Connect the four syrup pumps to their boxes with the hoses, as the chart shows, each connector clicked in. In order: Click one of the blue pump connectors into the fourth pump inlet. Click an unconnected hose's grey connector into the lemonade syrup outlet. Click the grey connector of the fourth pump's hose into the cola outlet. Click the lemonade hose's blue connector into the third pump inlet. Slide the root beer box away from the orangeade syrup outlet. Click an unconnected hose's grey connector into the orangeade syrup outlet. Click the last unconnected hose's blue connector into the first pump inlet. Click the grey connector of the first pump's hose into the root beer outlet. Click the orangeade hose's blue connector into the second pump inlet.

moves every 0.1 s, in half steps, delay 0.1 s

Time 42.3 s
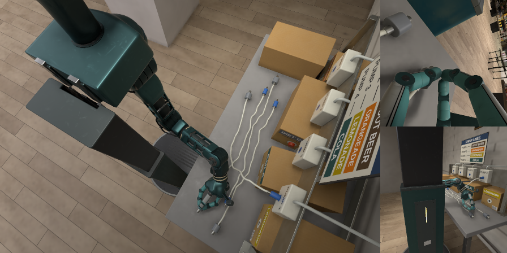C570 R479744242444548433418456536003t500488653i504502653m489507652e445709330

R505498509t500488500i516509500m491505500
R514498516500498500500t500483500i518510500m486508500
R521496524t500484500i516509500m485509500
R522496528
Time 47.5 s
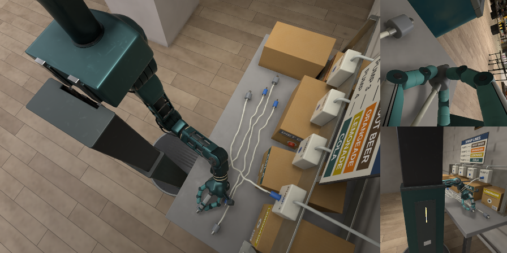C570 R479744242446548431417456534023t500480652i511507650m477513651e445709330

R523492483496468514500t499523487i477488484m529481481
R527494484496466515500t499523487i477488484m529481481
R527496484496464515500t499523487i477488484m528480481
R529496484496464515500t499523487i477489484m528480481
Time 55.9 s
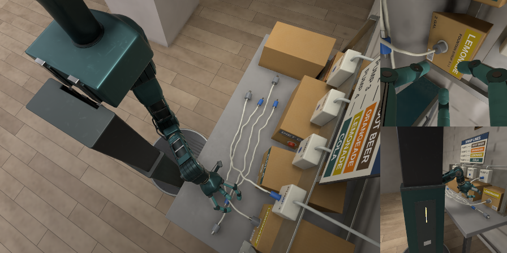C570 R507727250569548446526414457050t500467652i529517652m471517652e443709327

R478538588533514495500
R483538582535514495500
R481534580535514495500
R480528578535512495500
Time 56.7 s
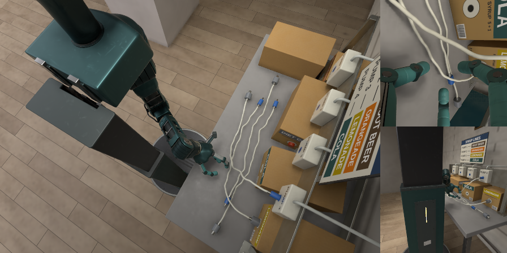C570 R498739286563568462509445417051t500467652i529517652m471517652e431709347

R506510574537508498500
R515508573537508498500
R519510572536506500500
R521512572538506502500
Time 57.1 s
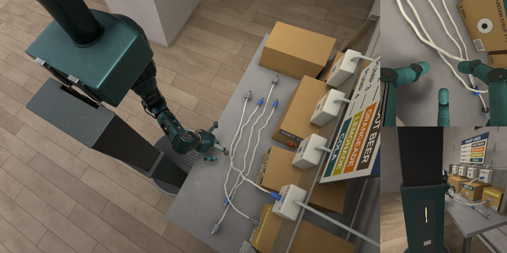C570 R499741302562575477503469405051t500467652i529517652m471517652e427708351

R523512573538506504500
R525508573538504504500
R523508571536504506500
R524506567536504506500
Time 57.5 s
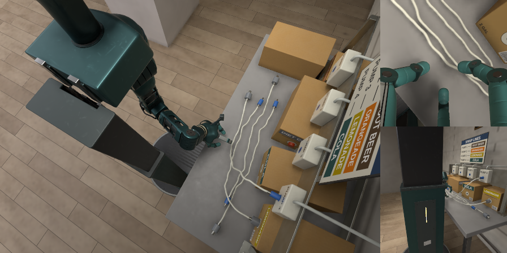C570 R504744318560580496499496400051t500467652i529517652m471517652e425708349

R526506565538504506500
R528506563538504506500
R529504561538504506500
R529502557538502506500
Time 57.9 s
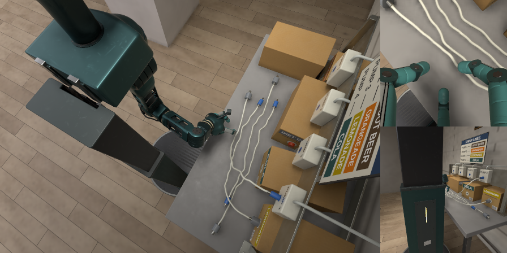C570 R510745332556581515495522403051t500467652i529517652m471517652e424708346

R532502554538500506500
R534500552537500508500
R534498552537500510500
R535498550537500510500
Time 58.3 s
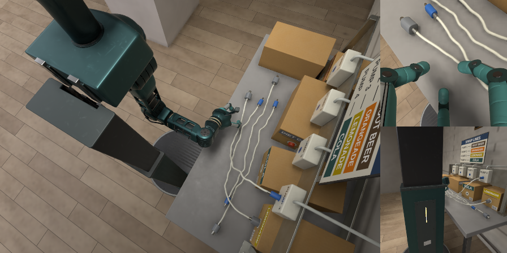C570 R517745345552577537492547412051t500467652i529517652m471517652e428709341

R533498548535500512500
R533494546535500512500
R535492544534500514500
R536492542534500514500
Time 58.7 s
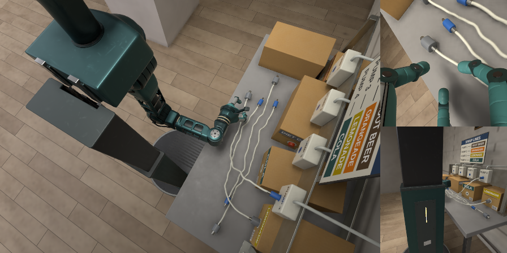C570 R524744356546569556487567427051t500467652i529517652m471517652e435710337

R534492542534500516500
R529496537528500515500
R524498530522500512500
R515504519515500506500
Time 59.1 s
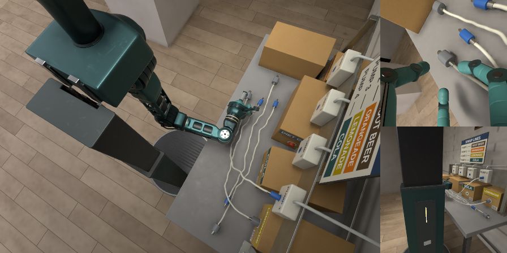C570 R531743365539559571479581445051t500467652i529517652m471517652e443710334

R509510509510500504500
hold
R500504500
hold
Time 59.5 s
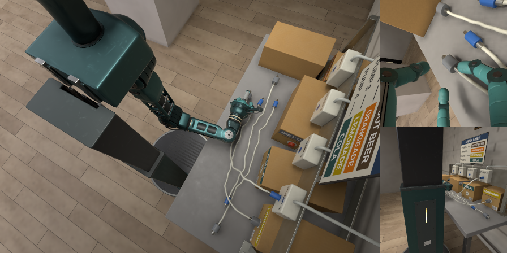C570 R533744368537554576476584452051t500467652i529517652m471517652e447709333

hold
R503506507
R508512513
R513524522
R518532529
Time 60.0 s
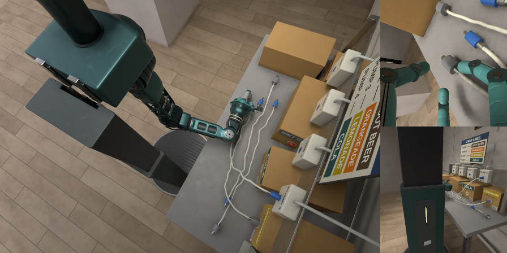C570 R534745369537554576476584451051t500467652i529517652m471517652e448709333

R517534531
R514532525498502500500t500502500i498499500m502499500
R509526518t500504500i496498500m504498500
R504520511
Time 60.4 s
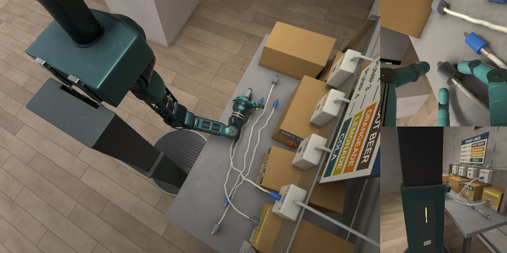C570 R537752375537554575476584451050t500467652i529517652m471517652e453708333

R501512504t500504500i496498500m504498500
R500506502t500504500i496498500m504498500
R500504500t500504500i496498500m504498500
R500504500t500504500i496498500m504498500
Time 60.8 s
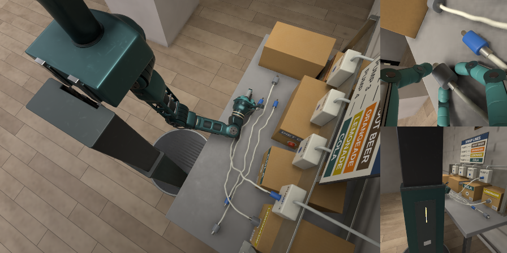C570 R538755376537555575476584451040t500472652i525514652m475514652e454708333

Rt500504500i496498500m504498500
R500502500t500504500i499500500m499500500
Rt500504501
Rt500505499i491495497m508495497
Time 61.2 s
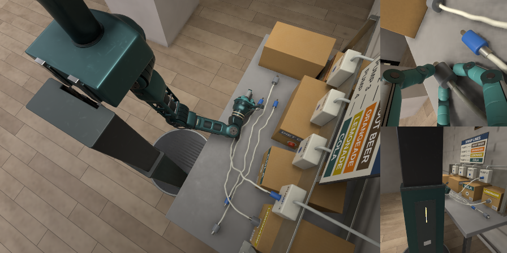C570 R538756376537555575476584451034t500476652i522513653m478513653e455708333

Rt500517491i475486486m525486486
Rt500528482i463479472m537478473
Rt500531480i460477468m540477469
Ri461478469m539478470
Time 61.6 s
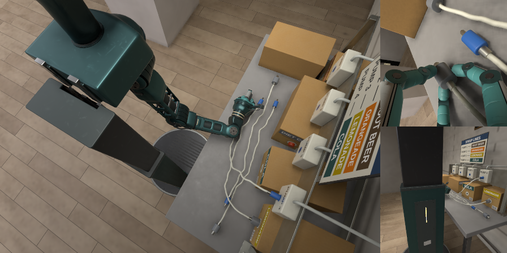C570 R538756376537555575476584451028t500479651i520511652m479512651e455708333

hold
R500500500
R500498500t500528482
R500492500
R500482500
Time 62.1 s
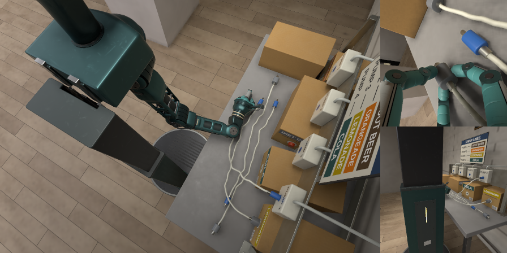C570 R538756376537555575476584451027t500480650i519511651m480512651e455708333

R500474500
R500466500
R500460500
R500464500
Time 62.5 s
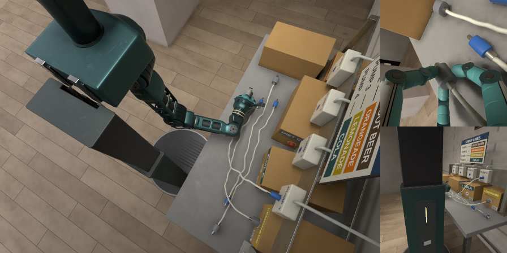C570 R538750376537555575476584451027t500481650i519511651m480512651e452709334

R500472500
hold
hold
R500500500
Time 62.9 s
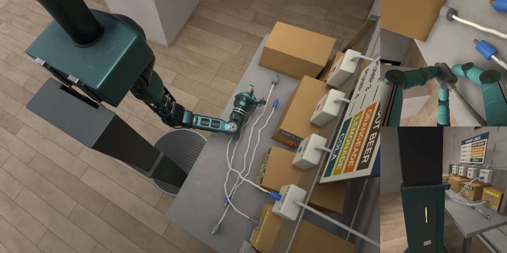C570 R538745376537555575476584451027t500481650i519511651m480512651e450709334

hold
R500496498
R499490494500504500500t500528483i461479470m539479470
R499486482502512498500i461479470m539479470
R496490461503522496500i461479470m539479469
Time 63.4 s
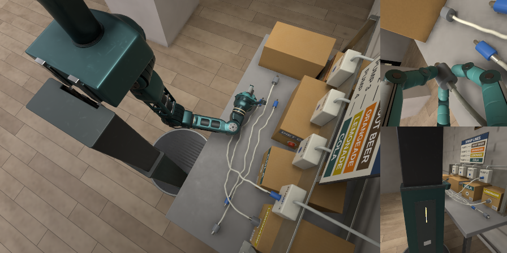C570 R538744375538555575475584451027t500481650i519511651m480512651e449709334

R493498444501530496500i461479470m539479469
R490504438501536496500i461479470m539479469
R490506436503538496500i461479470m539479470
R492508436503538496500i461479470m540479469
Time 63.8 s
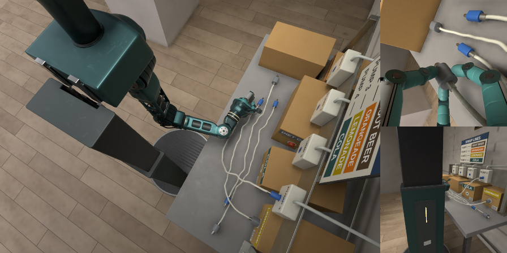C570 R537743365554553566468585458027t500481650i519511651m480512651e439710335

R492508434501538496500i461479470m540479469
R492506434501538496500i461479470m540479469
R490504434500540498500i461479470m540479469
R490504434500540498500i461479470m540479469
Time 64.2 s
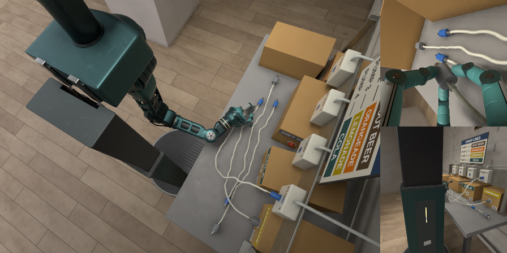C570 R536744350571550549460587469027t500481650i520511651m480512651e430709339

R488504433500538498500i461479470m540479469
R489502429500538498500i461479470m540479469
R489500427500538498500t500527483i461479470m540479469
R487500427500538498500i461479470m540479469
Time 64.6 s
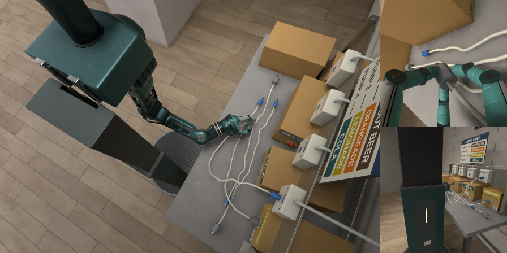C570 R534745335583549528455587482027t500481650i519511651m480512651e423708343

R487498427500538500500i461479470m540479469
R488498425500540500500i461479470m540479469
R488498423500540500500i461479470m540480469
R486498421500538500500i461479470m540480469
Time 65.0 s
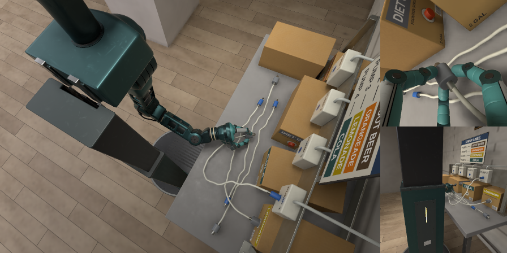C570 R531745319588548504452588495027t500481650i519511651m480512651e420707347

R489496417500538500500i461479470m540480469
R490496411500538500500i461479470m540480469
R496496412500536500500i461479470m540480469
R512500425500528500500i461480470m540480469
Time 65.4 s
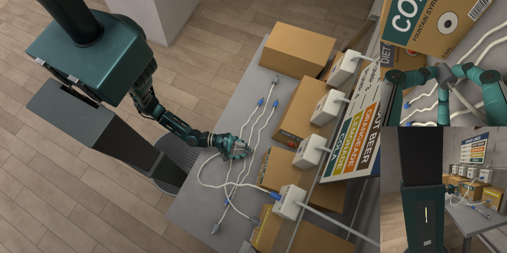C570 R528744301585548480453588509027t500481650i519511651m480512651e420707348

R527506444500520502500i461480470m540480469
R530506466i461480470m540480469
R523504485i461480470m540480469
Ri461480470m540480469
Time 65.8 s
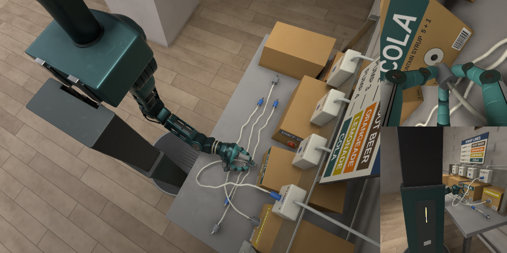C570 R532745288581549468454587516027t500481650i519511651m480512651e426709344

R502500500i461480470m540480469
R500500502i461480470m540480469
Ri461480470m541480469
Ri461480470m541480469
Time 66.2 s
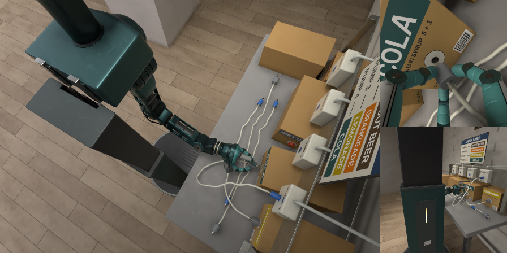C570 R533745287581549468454587516027t500481650i519511651m480512651e427709343

Ri461480470m541480469
R501498496500502500500i461480470m541480469
R501498494502502502500i461480470m541480469
R505498495i461480470m541480469
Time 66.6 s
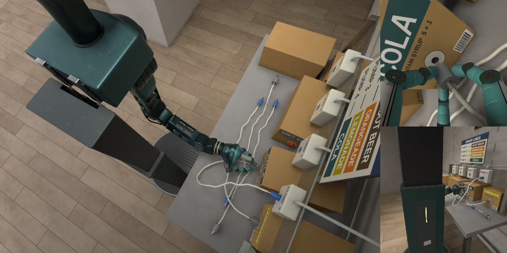C570 R534745287581549467454587516027t500481650i520511651m480512651e427709343

R509498495t500527484i461480470m541481469
R511500498i461480470m541481469
R511500498i461480470m541481469
R511500498i461480470m541481469
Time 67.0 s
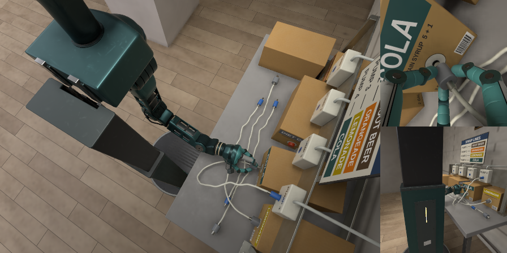C570 R535745286580550467453587517027t500481650i519511651m480512651e428709342

R511500496i461480470m541481469
R509500497i461480470m541481469
R509500497i460480470m541481469
R513500496i460480470m541481468
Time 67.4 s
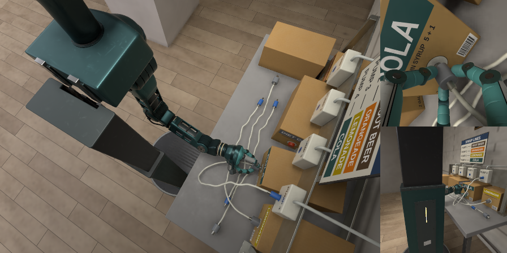C570 R537745286580550467453587517027t500481650i520511651m480512651e430709341

R515500494i460480470m541481468
R517500495i460480470m541481468
R517500495i460480469m541481468
R517500495i460480470m541481469
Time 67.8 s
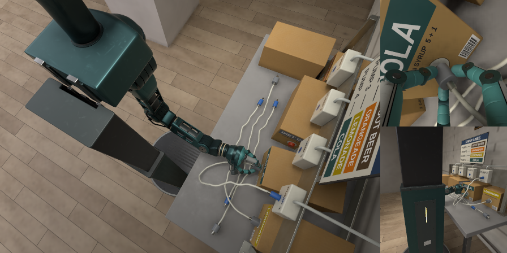C570 R538745285580550467453587517027t500481650i520511651m480512651e431709340

R521500493i460480470m541481469
R524502492i460480469m541481468
R528502490t500528483i462478470m538478471
R530502489
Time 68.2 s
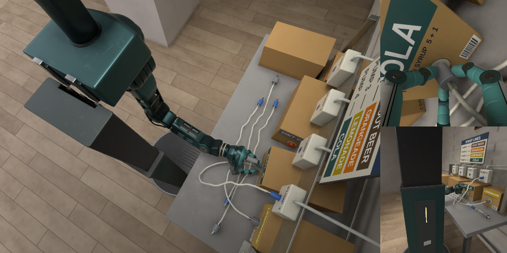C570 R539745285580550467453587517027t500481650i520511651m480512651e432710339

R526500490
R530500489
R534500487
R539502486
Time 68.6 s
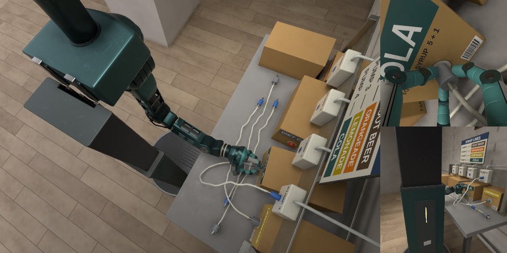C570 R540745284580550467453587518027t500481650i520511651m480512651e434710338

R509506497500500502500
R506504499500500500500
hold
hold
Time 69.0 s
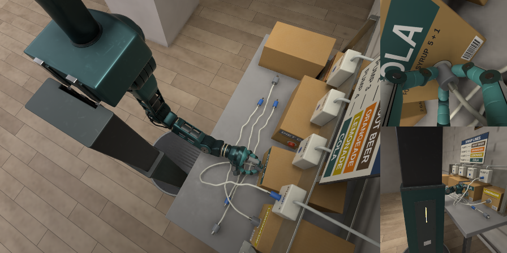C570 R541745284580550467453587517026t500482649i520511651m480512651e433710339

hold
R504504499500500502500
R504502499
R498502500
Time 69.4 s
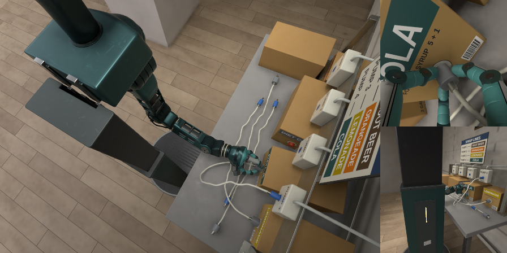C570 R541745284580550467454587517026t500482649i520511651m480512651e433710339

R491502503500500500500
R491502503
R491502503
hold
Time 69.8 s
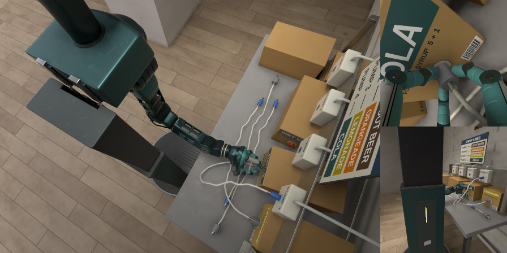C570 R541745284581549467454587517027t500482649i520511651m480512651e433710339

hold
R493502503t500522488i468481478m533481478
R496502501t500509496i486492494m514492494
Rt500499500i500500501m500500501
R498502502t500499500i501500500m499500500
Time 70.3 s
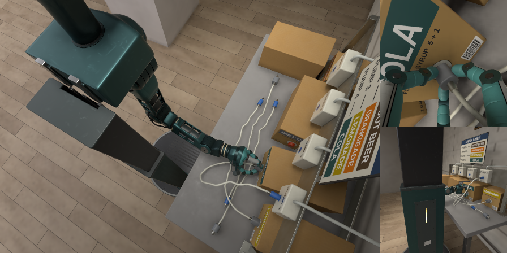C570 R540745284581549467454587517027t500482650i520512652m479512652e433710339

R498502502t500499499i501501499m499501499
R496498501t500499499i501501499m499501499
R489488504t500495500i504502499m496502499
R480474511498498500500t500490501i507504500m493504500
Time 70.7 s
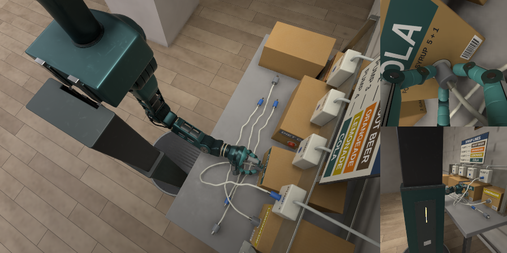C570 R540745285580550467453587517033t500478650i522513652m477513652e432710339

R472462534498492500500t500490502i508505500m493504500
R473456556498484502500t500497502i502501501m500500501
R487468579500474502500i498499501
R502486589499468504500t500502501
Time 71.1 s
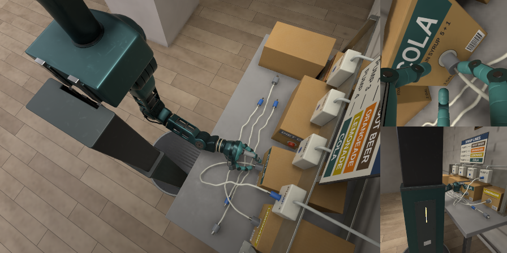C570 R535738292582550471452587514049t500469651i529517652m471517652e425708344

R512500593497464504500
R514508589499462504500
R515512585499462504500
R515512581499462506500
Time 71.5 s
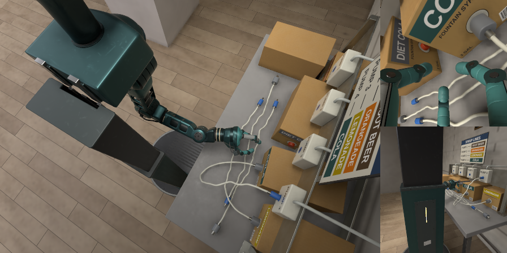C570 R537737311585552492448585500043t500471652i526515653m474515652e421708344

R515510581499462506500
R515510581501462508500
R516510577501462508500
R514508575499462508500
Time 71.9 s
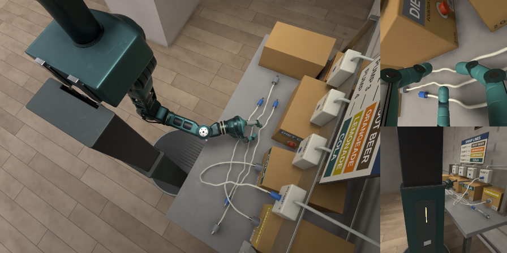C570 R540739329582556514446583485043t500471652i526515653m474515652e423708342

R514508575499464508500
R512506577501464508500
R514506575500464510500
R513506573498464510500
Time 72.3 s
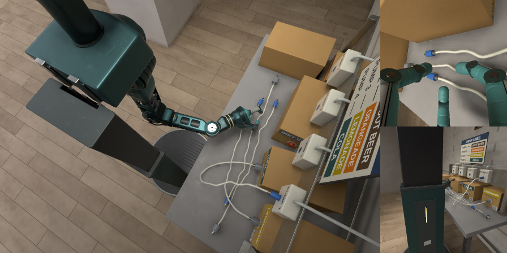C570 R543741346572561534447579470043t500471652i526515653m474515652e430709338

R512508565499468508500
R508510554499474508500
R505514535499484506500
R501516516500492502500
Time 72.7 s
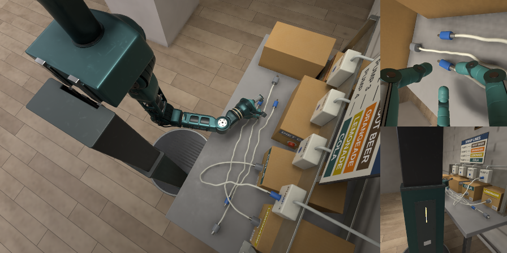C570 R545743360558566548450575457043t500471652i526515653m474515652e438710336

R501512504
hold
hold
hold
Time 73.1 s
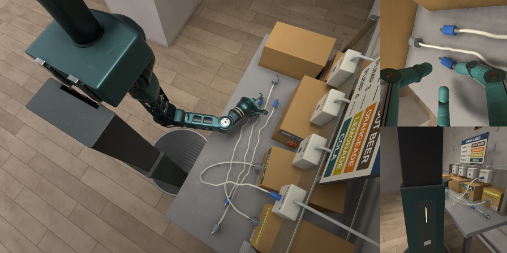C570 R546746362556566550451575456043t500471652i526515653m474515652e441710335

R503506505
R511514510
R521524518
R529532523502498500500
R529536523
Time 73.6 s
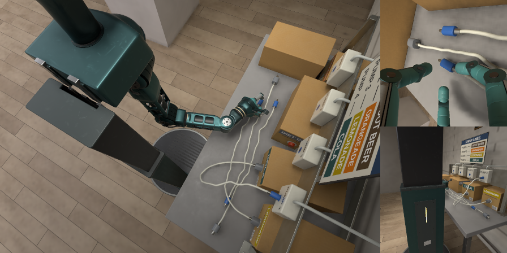C570 R548748364556566550451575456043t500471652i526515653m474515652e443710335

R523534518500500498500t500503500i497498500m502499500
R514526512t500508500i492495500m507496500
R507520507t500512500i489494500m510494500
R502512502t500512500i489493500m510494500
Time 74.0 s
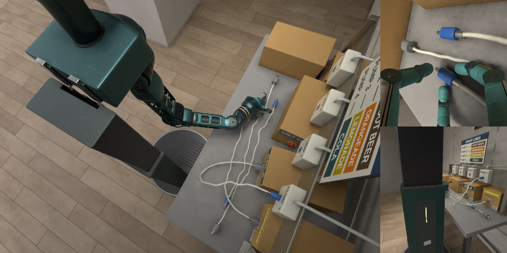C570 R553755368556565551452576456038t500474652i524514653m476514653e450709335

R500506500t500505500i498499499m505497500
R500504500t500506496i489494493m510494494
R502506500t500515490i476486483m523486484
Rt500526482i464479470m535480470
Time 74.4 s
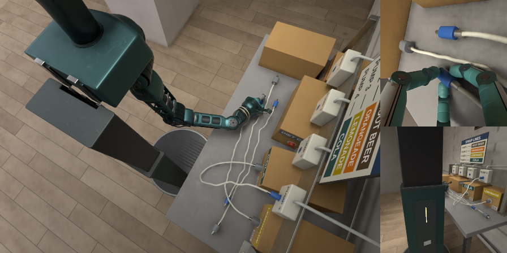C570 R553757368556565551452576456020t500484652i517510652m483510653e451709335

Rt500524484i462478468m537479468
Rt500520487i463479468m537479468
Rt500517489m537479467
R498506500500500502500m538479467
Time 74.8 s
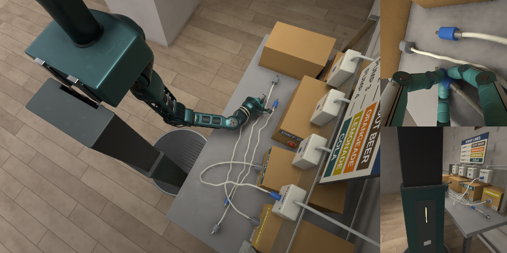C570 R554756368556565551452576456012t500492647i514508651m484509651e451709335

Ri463480468m538479466
Ri463480468m538479466
Ri463480467m538479466
Rt500516490i463481468m538479466
Ri463481468m538480466
Ri463481468m538480466
R500502500i463481468m538480466
R500498500i462481467m538480465
R500490500t500515490i462482467m539480465
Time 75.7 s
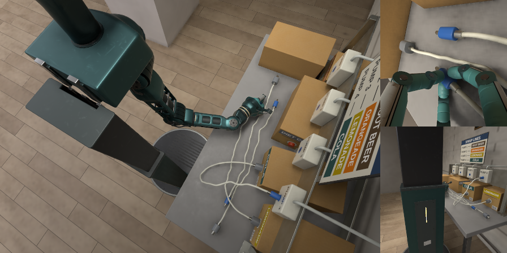C570 R554756368556565552452576456012t500492647i514508651m484509651e451709335

R498478500i462482467m539480465
R500466500t500515491i462482467m539480465
R500460500i462482467m539480465
R500462502i462482467m539481465
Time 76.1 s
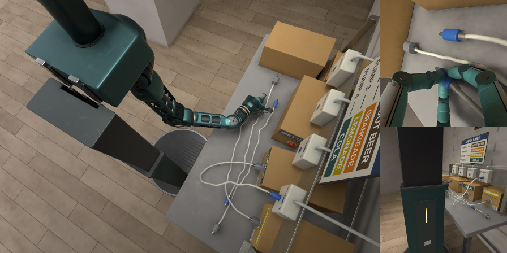C570 R553753368556565551452576456012t500492647i514508651m484509651e450709335

R500470502t500514491i461483467m539481465
R500482500i461483466m539481464
Ri461483466m540481464
Rt500514492i461483466m540481464
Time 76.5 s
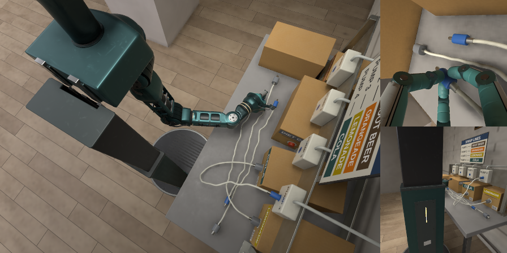C570 R553746368556566551452576456012t500492647i514508651m484509651e448709335

Ri461483466m540481464
Rt500513492i461483466m540481463
Ri461483466m540481463
Ri461483466m540481463
Ri460483465m541481462
Ri460483465m541481462
R502490498500502498500t500512493i460483465m541481462
R503476492500506498500i460483465m541481462
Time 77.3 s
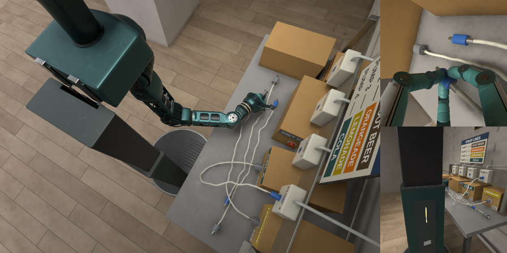C570 R553746368556565551452576456012t500492647i514508651m484509651e448709335

R507462479501516494500i460483465m541481461
R512454461502526488500t499511493i460484465m541481461
R513452454502530486500t499511494i460484465m541481461
R514452450502532486500i460484465m542481461
